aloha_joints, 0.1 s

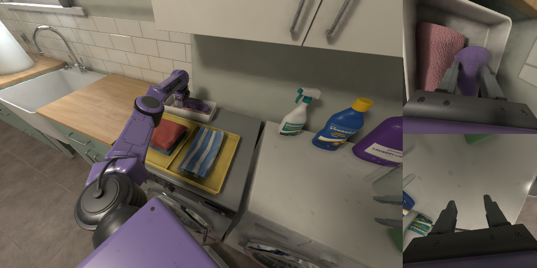R joints 138 -4 -19 90 -149 66 12, 579 -263 96, 16 37 -91, -92 -28 -27, 54. L joints 94 49 63 26 -55 -74 -69, 620 672 46, 24 27 -93, 88 35 33, 43. Torso joints 706. Base. Head 42 46. Camera 110 54 573, 52 46 -72, 67 -74 0
[1.646, 0.856, 1.092, 0.450, -0.962, -1.290, -1.200, 0.46, 2.415, -0.072, -0.329, 1.571, -2.605, 1.150, 0.202, 0.57, 0.706, 0.000, 0.000, 0.000, 0.733, 0.804]

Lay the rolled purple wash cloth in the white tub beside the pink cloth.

[1.664, 0.889, 1.075, 0.515, -0.995, -1.242, -1.180, 0.42, 2.415, -0.072, -0.329, 1.570, -2.605, 1.150, 0.202, 0.57, 0.706, 0.000, 0.000, 0.000, 0.730, 0.805]
